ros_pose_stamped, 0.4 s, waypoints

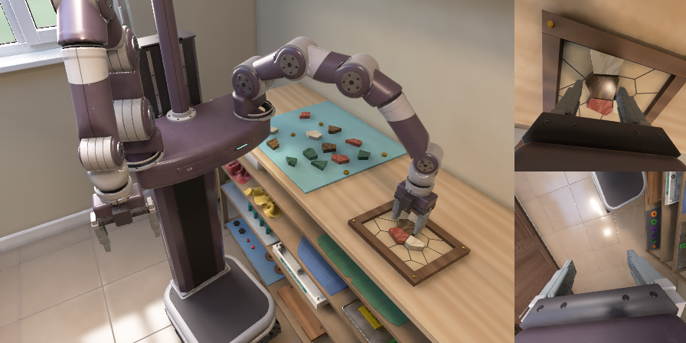R 248 -301 1067, 0 0 -100, 26 96 0, 94. L 535 373 902, 0 0 -100, 100 -6 0, 63. Base. Camera 847 -403 1645, -64 48 -60, 62 79 -2
right_pose: {position: {x: 0.2483, y: -0.3013, z: 1.0670}, orientation: {x: -0.133, y: -0.991, z: -0.002, w: 0.001}}
right_gripper: {position: 0.0940}
left_pose: {position: {x: 0.5345, y: 0.3734, z: 0.9025}, orientation: {x: 0.728, y: 0.686, z: 0.001, w: 0.000}}
left_gripper: {position: 0.0629}
base: {forward: 0.0000, left: 0.0000, turn_left: 0.000}

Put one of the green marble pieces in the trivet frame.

right_pose: {position: {x: 0.2480, y: -0.3014, z: 1.0670}, orientation: {x: -0.133, y: -0.991, z: -0.002, w: 0.000}}
left_pose: {position: {x: 0.5333, y: 0.3730, z: 0.9373}, orientation: {x: 0.728, y: 0.686, z: 0.001, w: 0.001}}
base: {forward: 0.0001, left: -0.0001, turn_left: 0.000}
